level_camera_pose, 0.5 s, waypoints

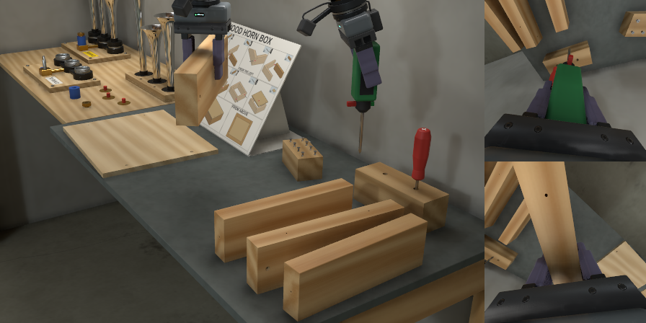R -71 305 1126, 0 100 0, -99 0 15, 42. L 237 319 1144, 34 94 0, -4 1 100, 46. Base. Camera 612, 0 40 92, 100 0 0
R482576532500600500401500515042 L559580536534594500496501600046 B500500500

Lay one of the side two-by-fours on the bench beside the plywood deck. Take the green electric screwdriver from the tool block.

R482576532500600500401500515032 L559579536534594500496501600036 B521640506
